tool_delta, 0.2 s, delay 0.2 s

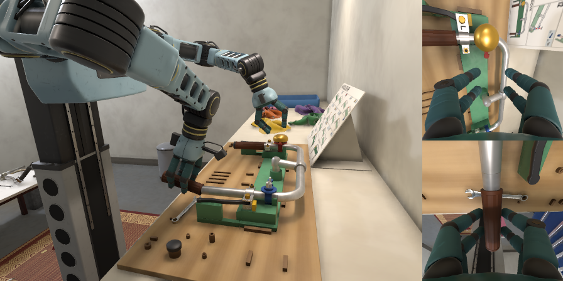R -93 280 629, -31 95 10, -32 -1 -95, 27, tips 19 -22 131, 19 21 131, -19 21 131, -19 -21 131. L 209 202 878, 36 93 -12, 88 -37 -29, 40, tips 18 28 131, 19 -28 131, -19 -28 131, -19 28 131. Base. Camera 364, -2 26 96, 100 6 0

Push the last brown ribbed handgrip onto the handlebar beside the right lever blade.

R503500509500516500499t500501500i500500500m500500500r500500500 L500500500500500500499t500500500i500500500m500500500r500500500 B500500500
